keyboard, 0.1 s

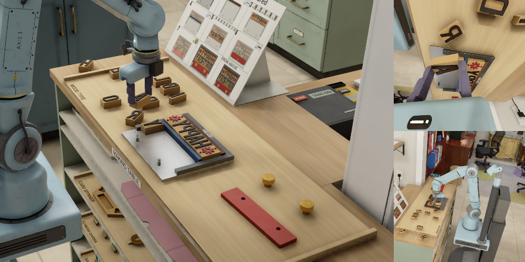R -107 756 1476, 0 100 0, 63 0 78, 50. Camera 860, 1 51 86, 100 -3 0

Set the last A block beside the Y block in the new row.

> d14 f4 s15 e6 x10
